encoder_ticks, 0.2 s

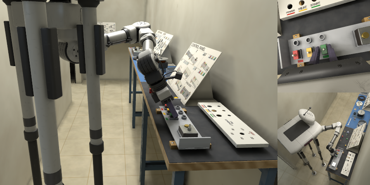R joints 33 102 100 134 119 80 -104, 228 -446 49, 18 -48 -86, -93 -36 1, 26. Torso joints 606. Base. Camera -611 -528 405, 91 25 -32, 27 -96 3
2425,3208,3184,3577,3402,2963,860,26,606,0,0,2048

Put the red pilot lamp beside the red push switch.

2421,3213,3174,3578,3392,2964,864,32,606,0,0,2048
